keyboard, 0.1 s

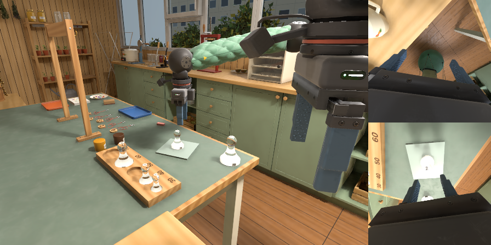R -9 281 755, 1 100 0, 24 0 97, 52. L 160 138 245, 0 100 0, 24 0 97, 110. Camera 406, 0 36 93, 100 1 0

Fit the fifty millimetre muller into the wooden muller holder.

R> a4 f7
